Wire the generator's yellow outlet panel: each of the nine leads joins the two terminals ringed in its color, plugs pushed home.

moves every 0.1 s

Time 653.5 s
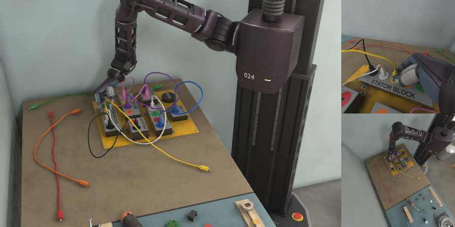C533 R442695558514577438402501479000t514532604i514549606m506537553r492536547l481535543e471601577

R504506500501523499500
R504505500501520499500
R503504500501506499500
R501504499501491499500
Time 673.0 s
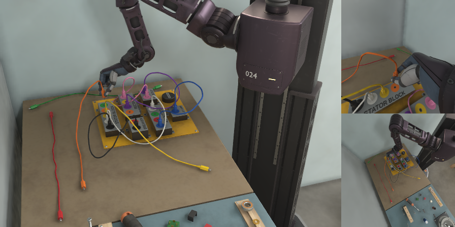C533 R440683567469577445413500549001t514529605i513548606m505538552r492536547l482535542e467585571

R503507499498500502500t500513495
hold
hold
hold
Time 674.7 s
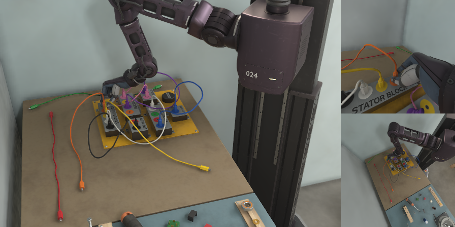C533 R440694566462580454414488549001t513529604i513548606m505538552r492536547l482535542e463600576

Rt502526489i505474487
Rt502528487i506470484
Rt503530484i506467481
Rt503533481i507465478
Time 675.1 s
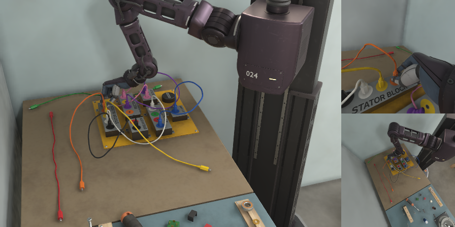C533 R440694566462580453414488549000t514530604i514548606m505538552r492536547l482535542e463600576

R500503500500496499500
R500503500500488499500t503532482
R499503501500481499500
R499504501501478499500
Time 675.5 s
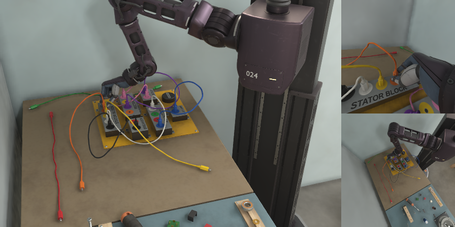C533 R440694566467580450409488540000t514531604i514548606m505538552r492536547l482535542e463600575

hold
R502503500500502500500
R503503499500516500500
R503503498500522499500
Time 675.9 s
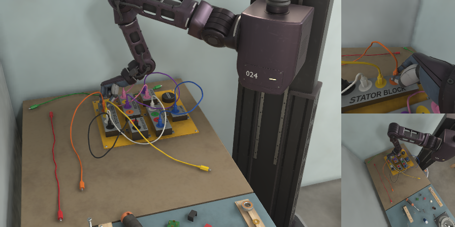C533 R440695567470580448407488534000t515531604i514548606m505538552r492536547l482535542e463600575

R503503498500522499500t500532482
R503503497500522499500
R503503497500523499500
R503503497501523499500
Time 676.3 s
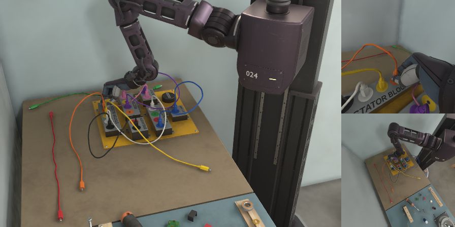C533 R440695566457580459421488560000t514531604i513548606m505538552r492536547l482535542e463601576

R502503498e499507499
R501503500500498500500t501531483i508464477
R500504501500484500500
R499504501500479499500
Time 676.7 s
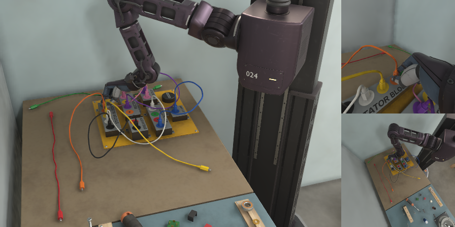C533 R440695566455580460423488562000t514531604i513548606m505538552r492536547l482535542e462601575

R500503501500482499500
R501503500500490499500
R501503500
hold
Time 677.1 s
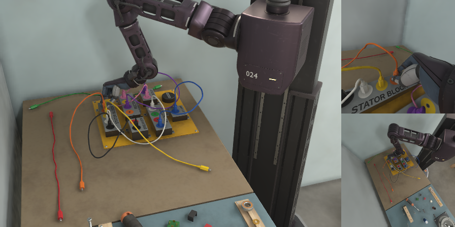C533 R440695566462580453414488549000t514531604i513548606m505538552r492536547l482535542e462601574

hold
R500504500501491499500
R500505500501483499500
R500506501501478499500
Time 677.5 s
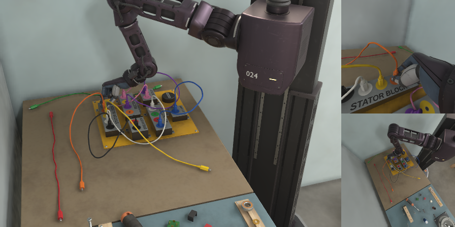C533 R440695566467580450409488540000t514531604i513548606m505538552r492536547l482535542e462601574

R500506501500480499500t500531483i508463477
R502506500500494499500
R503506499500510499500
R503506498500520499500
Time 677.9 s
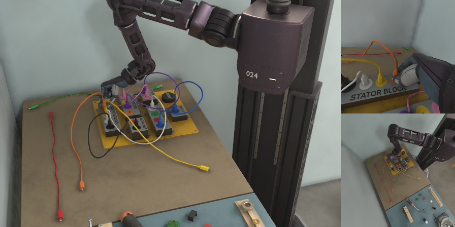C533 R440695566474580446405488528000t514531604i513549606m505538552r492536547l482535542e462601574

R503506498501522499500
R503506498501522499500t499530483i507463476
R503506498500523499500
R502505497500523499500
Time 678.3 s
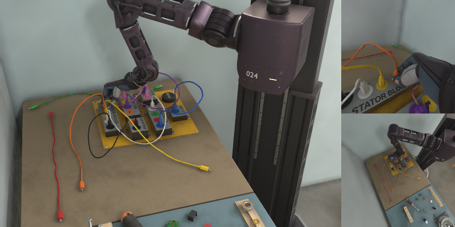C533 R440696566460580456416488553000t513531604i514548606m505538552r492536547l482535542e462602575

R502504498500520499500
R501504499500506499500
R500505501500491499500e501502504
R500505502501481499500
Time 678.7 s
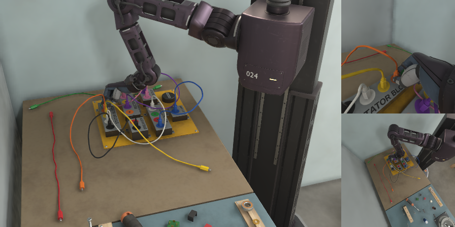C533 R440696566454580462425488565000t510531603i514548606m505538552r492536547l482535542e462603576

R500505502501479499500
R500505502501485499500
hold
hold
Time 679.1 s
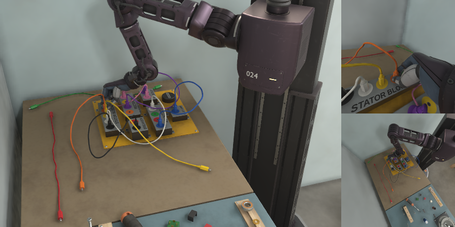C533 R440696566462580454414488549000t512531604i514548606m505538552r492536547l482535542e462602575

hold
R500504501500492499500
R499505501500484499500
R499505502500478499500
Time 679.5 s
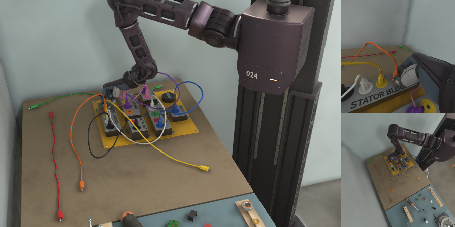C533 R440696566467580450410488541000t513531604i514548606m505538552r492536547l482535542e462602575

R499505502501480500500
R500505501501493499500
R502505500501509499500
R503505499500519499500
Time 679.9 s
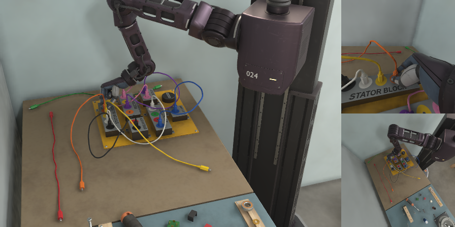C533 R440696566474580446405488528000t514530604i514547606m505538552r492536547l482535542e462602575

R503505498500522499500
R503505498500523499500
R503506498501523499500
R502506499501523499500
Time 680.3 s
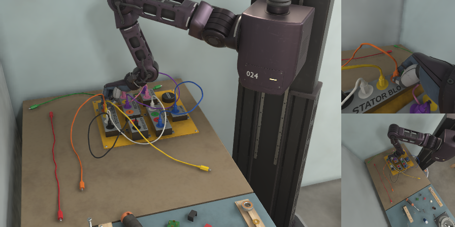C533 R440696566460580455417488554000t511531603i514548606m505538552r492536547l482535542e462603575

R502506499500520499500t504531484i506464477
R501506501500506499500t507531483
R500507502500491499500
R499507503501481499500
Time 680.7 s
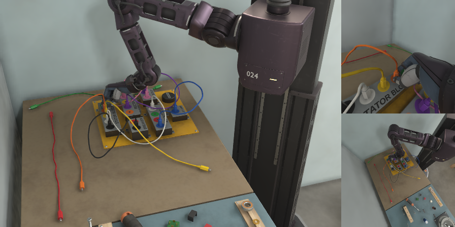C533 R440696566454580461425488565000t510532603i515548606m505538552r492536547l482535542e462603576

R499506503501479499500e500501501
R499506502501486499500e501502504
R500506501
hold
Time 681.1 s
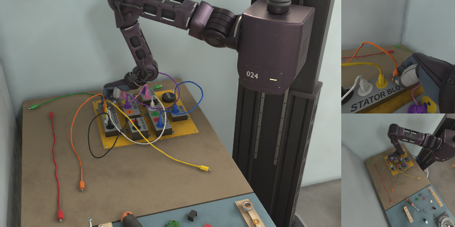C533 R440696566462580454414488549000t513531603i515548606m505538552r492536547l482535542e462602576

hold
R500505500t503524489i504471485
R500503500500500499500t501509497i501489496
R500502500t500499500i500501500
R500501500t500497500i500503500
Rt500496500i500505500
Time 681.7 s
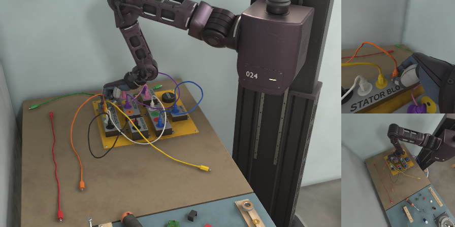C533 R440697566463580453414488549003t513529604i515550607m505538552r492536547l482535542e462602576

R501498500t499490500i498510498m500499504r500500503l501498502
R502494500t499489501i498508499m500500505r500499503l500498504
R502490501500500499500i498504499m500500505r500498506l500499503
R503486503t500500501m500500505r500500503l500500505
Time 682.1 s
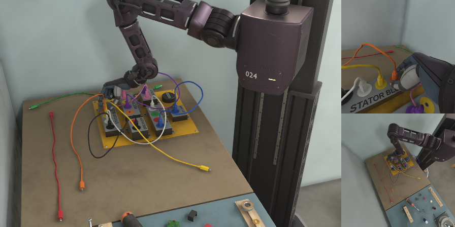C533 R440695567463581454414489549017t513518604i513559605m505537557r492534551l482533546e462600574

R504481504500500499500t500503500i500499500r500500503
R503474502501501498500m500499503
R502467498502502497500m500500502r500500502
R501460492504504495500m500500502l500500501
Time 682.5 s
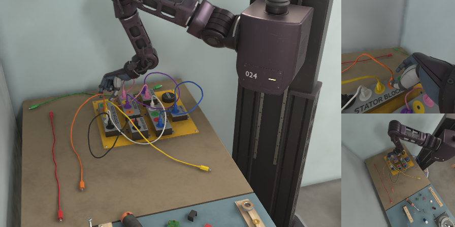C533 R441686568465582455414491550014t513521604i513558605m505536561r492534554l482533549e464590568

R501457486505506494500
R500462480508508493500r500499501e525450454
R499470477510510492500
R499478474511511490500
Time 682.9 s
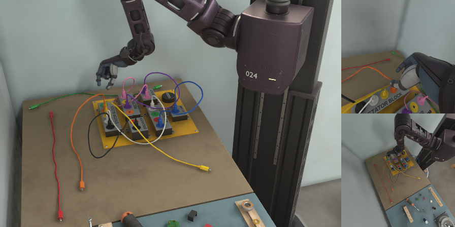C533 R441672563468588464418493556014t513521604i513558605m505536562r492534555l482533550e473571550

R499484472511511489500
R499487471511512488500
R498487471511512488500
R498487471511512488500
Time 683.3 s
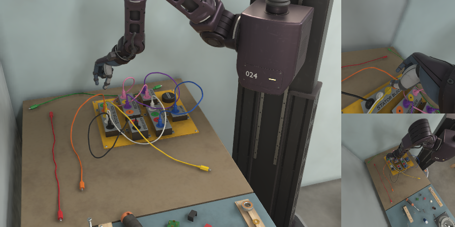C533 R441666553477596482427495568014t513521604i513558605m505536562r492534555l482533550e486566522

R499487471510512487500
R499488472509512487500
R499488472509512487500
R498488472508513486500
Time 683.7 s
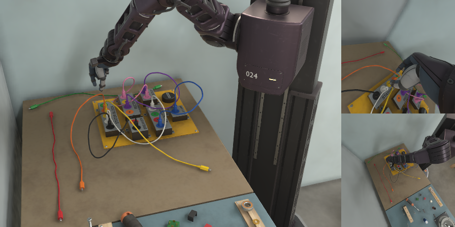C533 R440661541494600499439497579014t513521604i513558605m505536562r492534555l482533550e500572499

R499488472508513486500e512522476
R499489475507512486500e502514489
R500490480507510488500e496508497
R500492486504508491500e493503501
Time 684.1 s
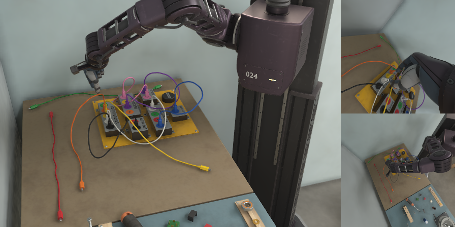C533 R440657532512599508452499588014t513521604i513558605m505536562r492534555l482533550e503579493

R501495491503505495500e494500503
R501497496e496499503
Re498500502
hold
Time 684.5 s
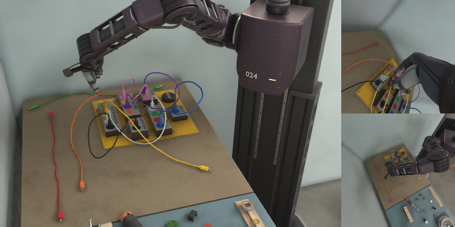C533 R439656529517598510456498590014t513521604i513558605m505536562r492534555l482533550e502579493

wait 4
R502500501
hold
hold
hold
B500500503
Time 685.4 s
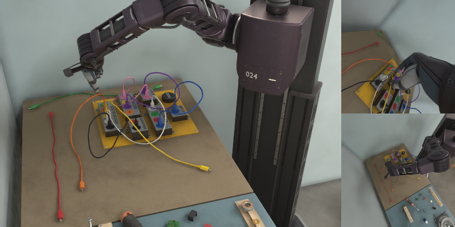C533 R440656529517598510456498590014t513521604i513558605m505536562r492534555l482533550e502579494

B501502510
B501504522
R502499499500500500500 B502506533
B503507544
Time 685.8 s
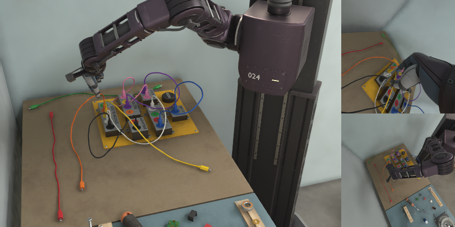C533 R441656523516598511452498588014t513521604i513558605m505536562r492534555l482533550e506579488

B504509554
B504510562
B505511568
B505512574
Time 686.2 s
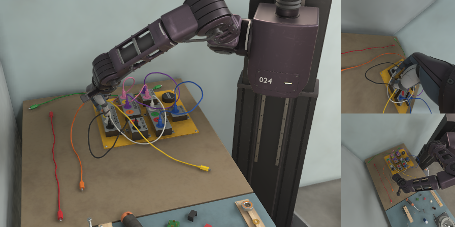C533 R451656494514598514436498577014t513521604i513558605m505536562r492534555l482533550e520579473

B505513579
B505514579
B505514581
B505513580
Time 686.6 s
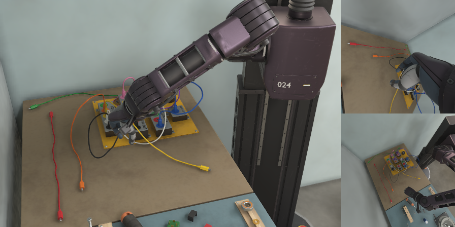C533 R468656465511598516422498562014t513521604i513558605m505536562r492534555l482533550e543579457

B505513577
B505512571
B505511565
B504509557
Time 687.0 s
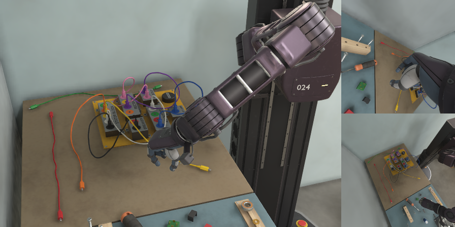C533 R496656436507598519409498542014t513521604i513558605m505536562r492534555l482533550e566579447

B503508547
B502506538
B502504526
B501502515
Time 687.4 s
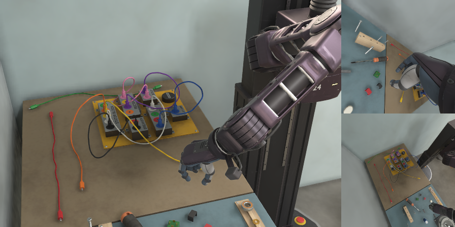C533 R511656425505598519405498531014t513521604i513558605m505536562r492534555l482533550e580579444

hold
hold
hold
hold
